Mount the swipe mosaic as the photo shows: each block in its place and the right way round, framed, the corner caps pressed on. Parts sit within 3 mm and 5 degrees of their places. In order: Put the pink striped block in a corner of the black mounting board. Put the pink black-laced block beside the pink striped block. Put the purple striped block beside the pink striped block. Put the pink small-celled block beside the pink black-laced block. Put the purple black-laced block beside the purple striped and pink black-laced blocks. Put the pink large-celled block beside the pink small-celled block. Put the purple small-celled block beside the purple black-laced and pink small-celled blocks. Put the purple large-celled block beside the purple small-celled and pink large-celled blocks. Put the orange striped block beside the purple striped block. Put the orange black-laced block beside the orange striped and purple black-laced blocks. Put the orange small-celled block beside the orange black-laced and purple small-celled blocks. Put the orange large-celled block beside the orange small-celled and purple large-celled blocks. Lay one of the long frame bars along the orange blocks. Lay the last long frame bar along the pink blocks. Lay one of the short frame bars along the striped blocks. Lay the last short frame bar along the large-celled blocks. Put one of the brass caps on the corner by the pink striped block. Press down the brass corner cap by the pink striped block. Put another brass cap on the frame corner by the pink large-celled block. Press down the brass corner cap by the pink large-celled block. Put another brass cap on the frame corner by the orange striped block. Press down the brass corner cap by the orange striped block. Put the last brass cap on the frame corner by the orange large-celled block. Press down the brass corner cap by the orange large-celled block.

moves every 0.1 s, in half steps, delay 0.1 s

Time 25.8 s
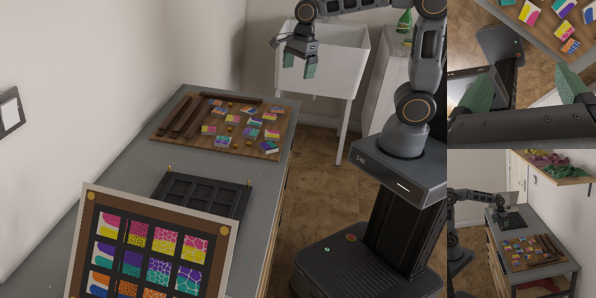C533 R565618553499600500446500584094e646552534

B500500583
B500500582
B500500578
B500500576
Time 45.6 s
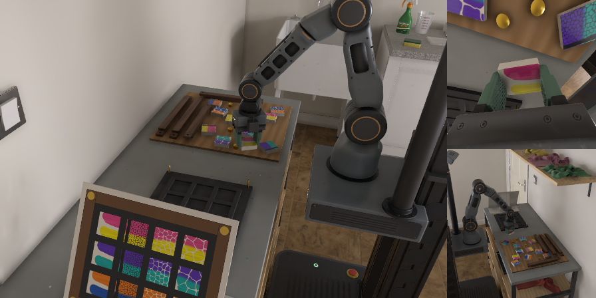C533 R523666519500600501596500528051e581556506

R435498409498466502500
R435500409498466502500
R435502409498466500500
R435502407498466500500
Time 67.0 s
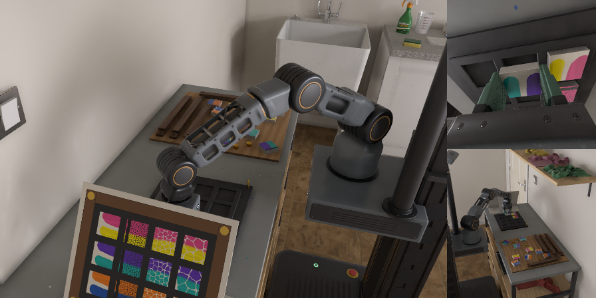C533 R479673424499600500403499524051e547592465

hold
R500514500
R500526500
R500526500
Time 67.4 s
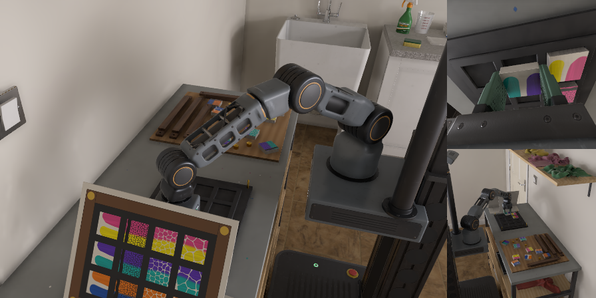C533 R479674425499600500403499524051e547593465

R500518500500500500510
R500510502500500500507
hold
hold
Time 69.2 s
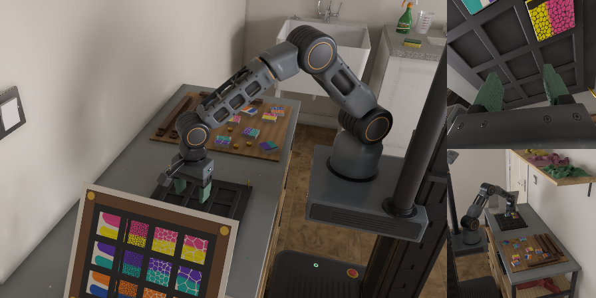C533 R486666458499600499413500549062e555573482

R525494604502532500500
R525494606502532498500
R525496606500532498500
R525498606500532500500
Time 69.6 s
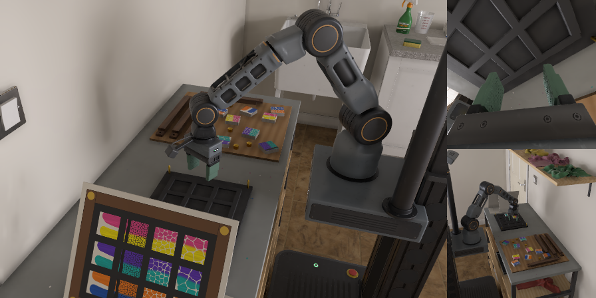C533 R491664481499600500428500569062e561566493

R525498604502532500500
R527498606502532500500
R525498606500532500500
R525500606500532500500
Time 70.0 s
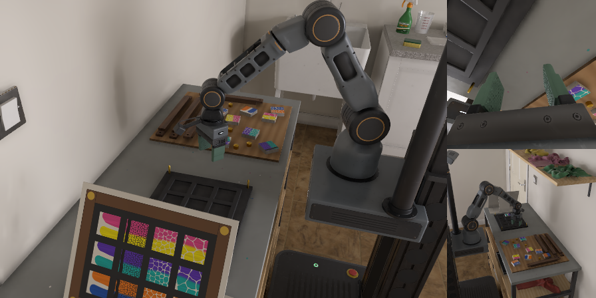C533 R497664505499600500447500585062e565563502

R524502608500532498500
R525502606502532498500
R525504606502532500500
R525504606500532500500
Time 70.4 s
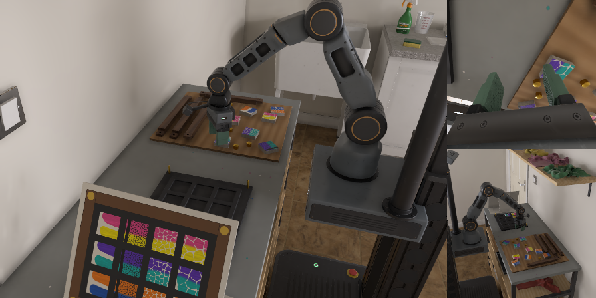C533 R502664528499600500469500595062e567563511

R525506606500532500500
R523506606502532500500
R523508606502532498500
R523510606502532498500
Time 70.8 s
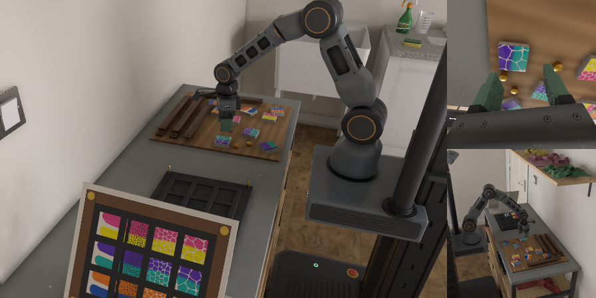C533 R508665551499600500493500600062e568564520

R525512604500530500500
R524512598500522500500
R521514589502514500500
R515516571502508500500
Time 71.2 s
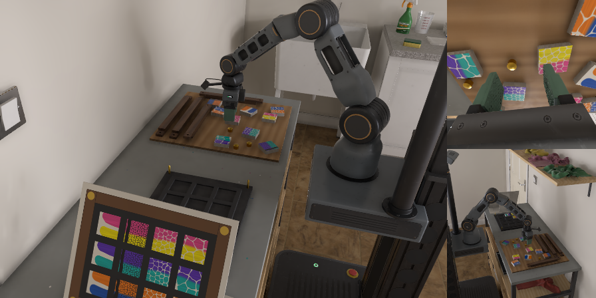C533 R513668574499600500514500599062e567569531

R510514548
R505508523
R501502508
hold
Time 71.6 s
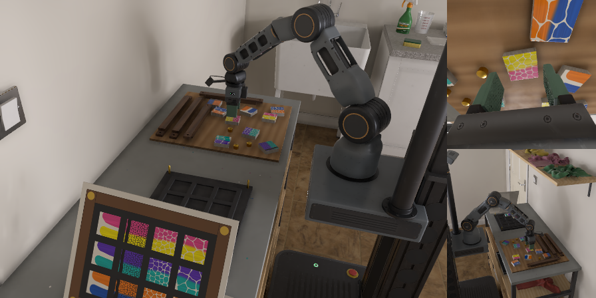C533 R515671585499600500518500598062e567573537

hold
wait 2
R498500498
hold
hold
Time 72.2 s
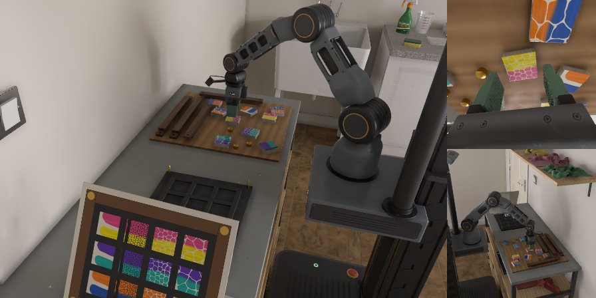C533 R515671585499600501518500598062e567573537

hold
R500520500
R502538500
R502540500
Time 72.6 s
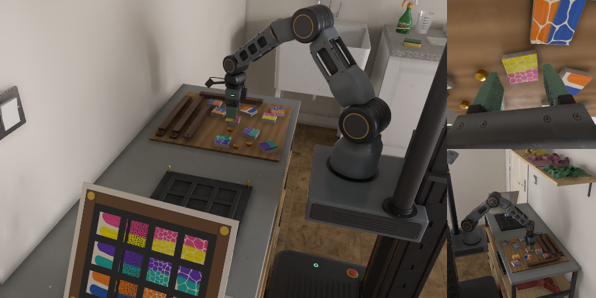C533 R515673585499600500518500598062e566574537

R500526500500500500460
R500514500500500500460
R500508500500500500460
hold
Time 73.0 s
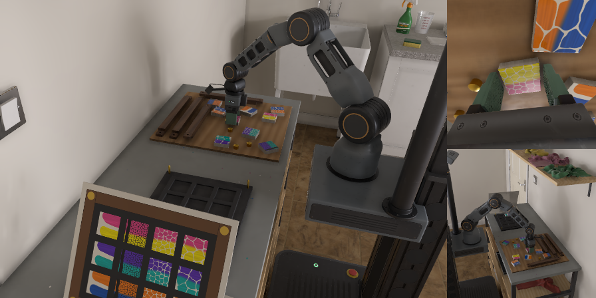C533 R515679585499600500518500598058e564576539

R500500500500500500460
R500500500500500500490
R500500500500500500490
R500500500500500500490
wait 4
R500478500
R499458496
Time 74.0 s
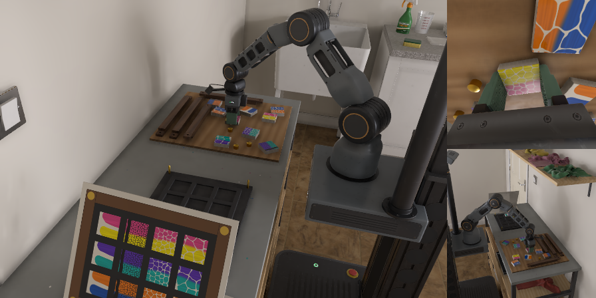C533 R515679585499600500518500598051e564577539

R489454472500494500500
R481466447500484500500
R473474430500466500500
R470480421500450500500
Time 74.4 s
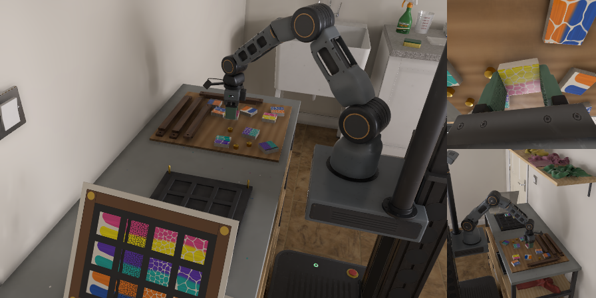C533 R513671579499600501512500599051e566572534

R468486417500440500500
R472492422500438500500
R471492426498438500500
R472494424498436500500
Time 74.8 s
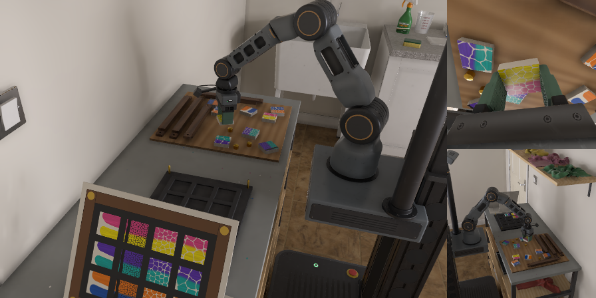C533 R507667562499600501471499596051e566568525

R472494424500438500500
R472496424500438500500
R472498424498438500500
R471498426498438500500
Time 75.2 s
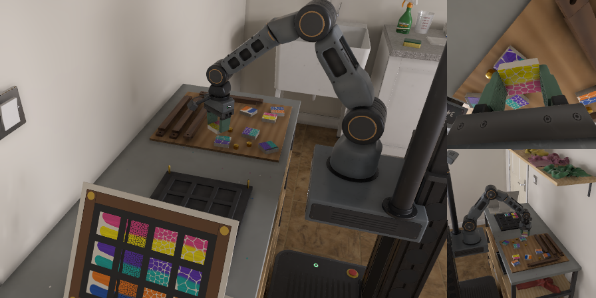C533 R501666545499600501430499571051e564566518

R471498426500438500500
R472498424500438500500
R472500424500438500500
R472500424498438500500
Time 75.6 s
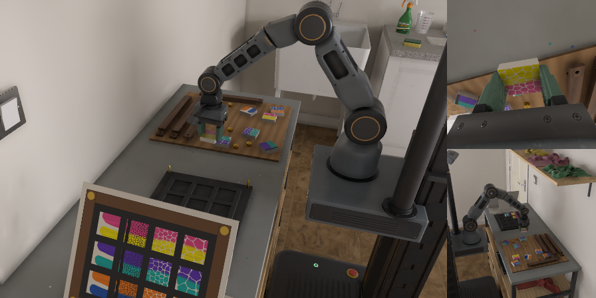C533 R494666528500600500405500531051e561567511

R472500424498438500500
R472502424500438502500
R471502426500438502500
R472502424500438500500
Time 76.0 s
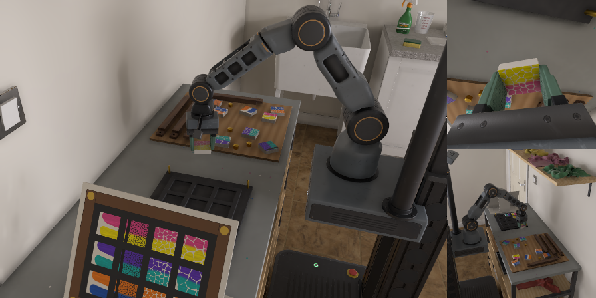C533 R488666511500600500401500484051e558568505

R472504424498438500500
R472506424498438500500
R472506424500438500500
R472506424500438500500
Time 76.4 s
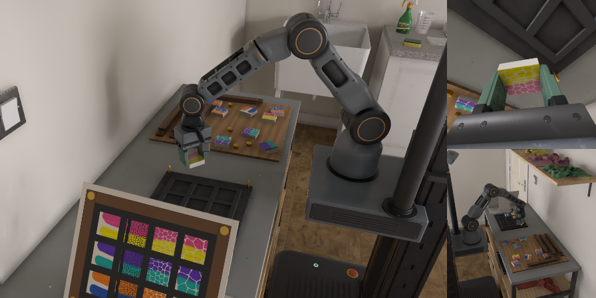C533 R482667494500600500419500441051e554572498

R471508426500438500500
R471510426498440502500
R472514422498446500500
R472516424500458500500
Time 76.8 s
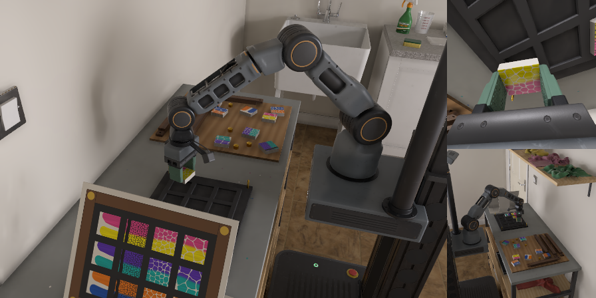C533 R476669477500600500455500411051e549577490

R476518436500474500500
R484516456500488502500
R491508479
R497502494
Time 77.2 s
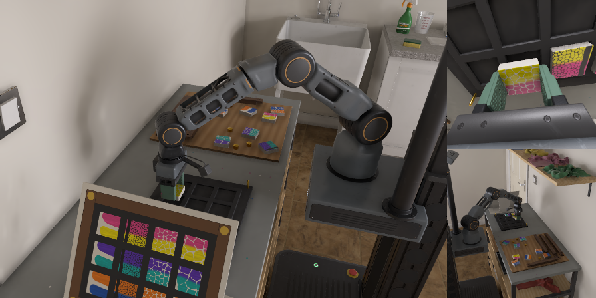C533 R471672464500600500476500403051e544585483

R500500500
hold
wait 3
R502498502
hold
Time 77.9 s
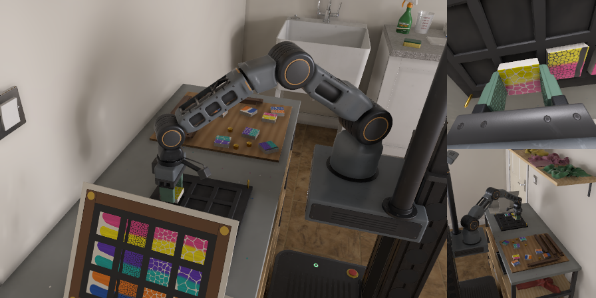C533 R471673463499600500476500403051e544585483

hold
hold
R500514500
R500526500
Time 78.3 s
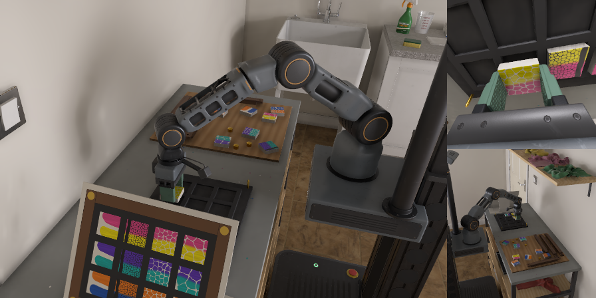C533 R471673463499600500476500403051e544585483

R500528500
R500520502500500500510
R500510502500500500507
hold
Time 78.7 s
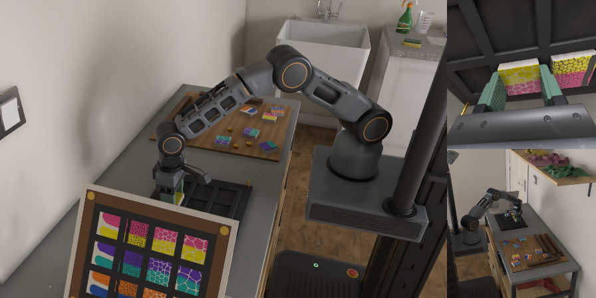C533 R471678463499600500476500403051e543587483

R500500500
hold
hold
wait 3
R500484500
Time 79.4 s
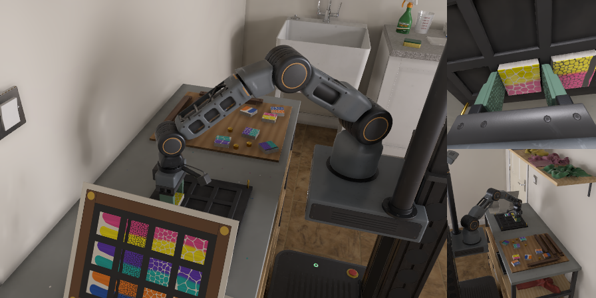C533 R471678463499600500476500403058e543587483

R503468504500502500504
R520460519500508500500
R538462537500518500500
R550466551500538500500
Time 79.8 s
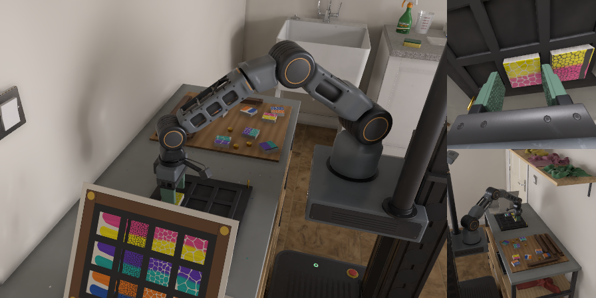C533 R472673465499600500473500404058e545583484

R559474558498556500500
R563482561498562498500
R561488558500562498500
R559490558502562498500
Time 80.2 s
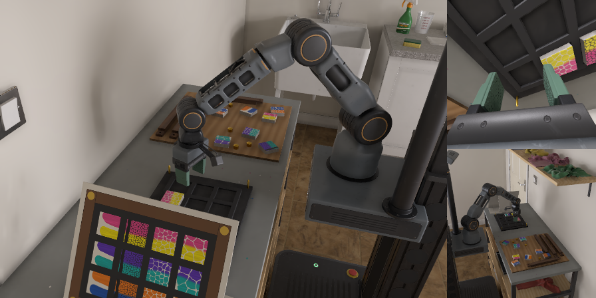C533 R485667477499600499440499420062e555571490

R561492560500564500500
R563494561500564500500
R561494558500562498500
R561496560500564498500
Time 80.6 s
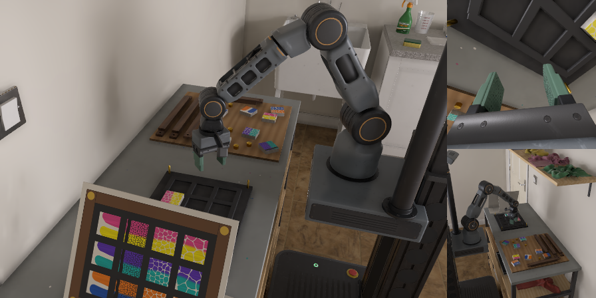C533 R498665490499600499410499456062e565563496

R561498560500564498500
R561500560502564500500
R561500560502562500500
R561502560500562500500
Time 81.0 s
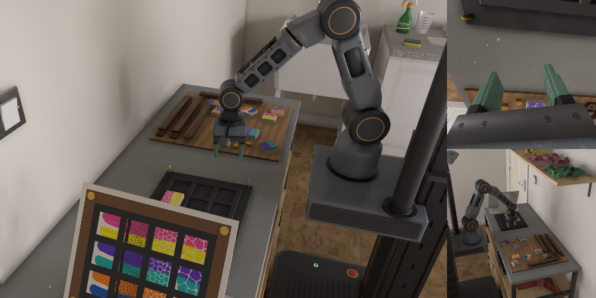C533 R511665503499600500400499504062e574558501

R561502560500564498500
R561504558500564498500
R561506558500564498500
R559508558500562500500
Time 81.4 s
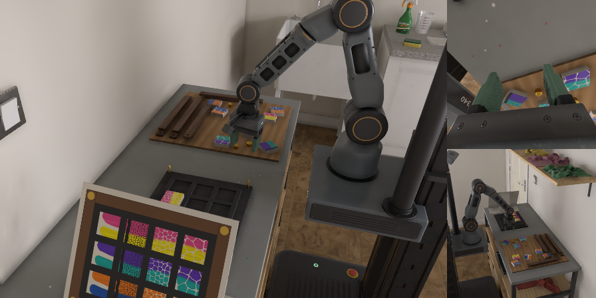C533 R524665516499600500413499550062e583555505

R561510560502562500500
R561512560502556498500
R559516558500546498500
R546518546500528500500
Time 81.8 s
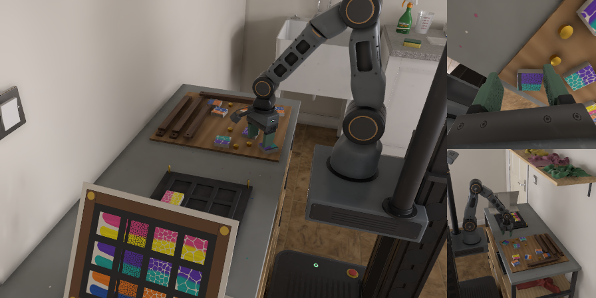C533 R538667529499600500444499583062e589554507

R534516535500514500500
R516510518
hold
R500500500
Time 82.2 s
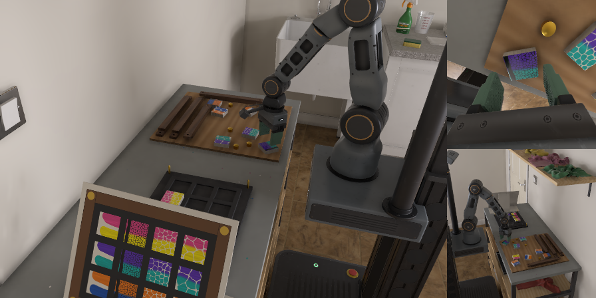C533 R545671537499600500457500590062e590554510

R500500500
R500504500
R500520500
R500538502
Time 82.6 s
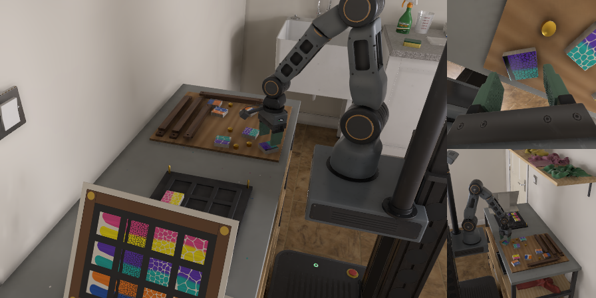C533 R545671537499600500457500590062e590554510

R500536502
R500526500502502500460
R500514498502500500460
R498508500500500500460
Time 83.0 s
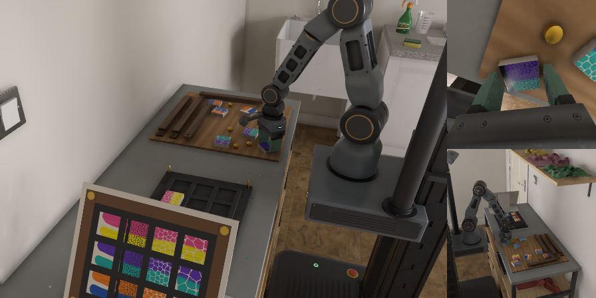C533 R545678537499600500457499590062e584556514

R498502502500500500460
R500500500500500500460
R500500500500500500490
R500500500500500500490
R500500500500500500490
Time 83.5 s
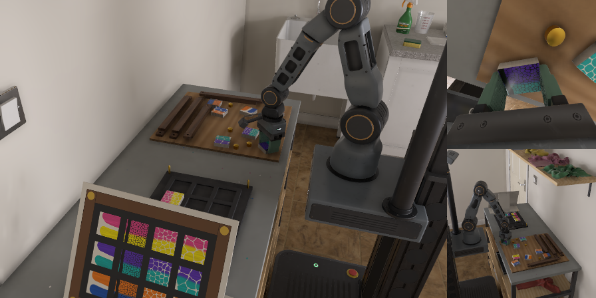C533 R545679537499600500457499590051e583556515

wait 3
R500480500
R499460496
R487454478500502500500
R469462456500504500500
